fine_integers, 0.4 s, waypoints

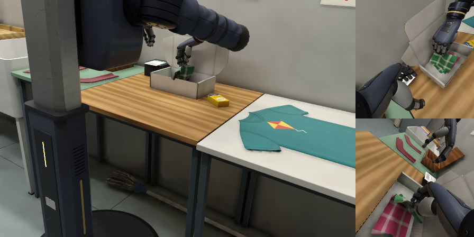R 584 5 120, 0 0 -100, 3 100 0, 0, tips 16 49 122, 21 61 125, 4 56 124, -13 55 121, -28 56 109. L 550 214 196, -21 -18 -96, -93 35 14, 66, tips 15 -6 124, 21 -87 125, 4 -87 125, -12 -88 122, -28 -90 109. Base. Camera -635 -730 445, 79 48 -39, 54 -84 6
58445,468,11972,471,31383,46,0,1589,4931,12210,2081,6091,12480,389,5578,12414,-1284,5465,12135,-2801,5631,10914,54953,21437,19600,16478,-23438,381,6646,1520,-583,12411,2109,-8741,12519,368,-8718,12529,-1204,-8767,12197,-2762,-8982,10900,0,0,0

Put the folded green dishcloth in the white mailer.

58407,-3623,8677,479,31401,32,0,1951,7462,10688,2050,4509,11856,447,4970,12120,-1283,5469,12133,-2795,5636,10913,54952,21416,19614,16483,-23442,375,6655,1526,-592,12414,2131,-8770,12488,367,-8735,12531,-1200,-8784,12198,-2726,-8981,10855,17,0,-4
